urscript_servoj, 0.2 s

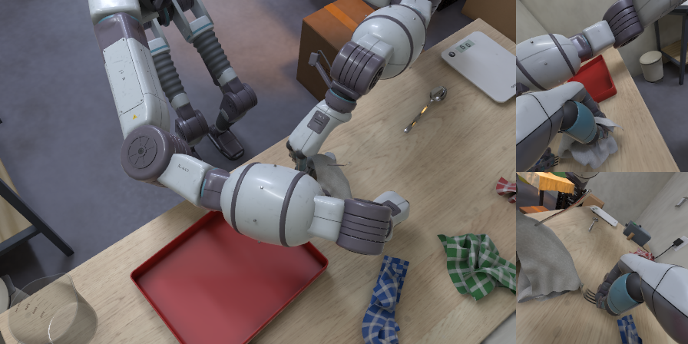R joints 113 21 -60 59 98 -84 -58, 903 -34 870, 0 1 -100, -4 100 1, 0, tips 20 50 153, 30 59 152, 7 56 149. L joints 112 31 -66 106 85 -72 -4, 692 -71 913, 1 0 -100, -26 97 0, 0, tips 19 -46 154, 30 -63 155, 5 -59 154. Torso joints 278. Base. Camera 1069 -467 1790, -41 29 -87, 58 82 0
servoj([1.9683, 0.3636, -1.0541, 1.0348, 1.7080, -1.4666, -1.0049]) # right
rq_move(255) # right
set_thumb([0.020, 0.050, 0.153]) # right
set_index([0.030, 0.059, 0.152]) # right
set_middle([0.007, 0.056, 0.149]) # right
servoj([1.9534, 0.5445, -1.1541, 1.8503, 1.4807, -1.2524, -0.0709]) # left
rq_move(255) # left
set_thumb([0.019, -0.046, 0.154]) # left
set_index([0.030, -0.063, 0.155]) # left
set_middle([0.005, -0.059, 0.154]) # left
set_torso([0.278])
set_base([0.000, 0.000, 0.0000])

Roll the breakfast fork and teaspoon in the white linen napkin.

servoj([1.9437, 0.3603, -1.0625, 1.0177, 1.6976, -1.4482, -1.0332]) # right
set_thumb([0.026, 0.084, 0.137]) # right
set_index([0.029, 0.043, 0.145]) # right
set_middle([0.007, 0.055, 0.150]) # right
servoj([1.9590, 0.5397, -1.1492, 1.8370, 1.4914, -1.2600, -0.0772]) # left
set_thumb([0.026, -0.084, 0.137]) # left
set_index([0.028, -0.039, 0.143]) # left
set_middle([0.007, -0.049, 0.148]) # left
set_torso([0.277])
set_base([0.000, 0.000, -0.0003])
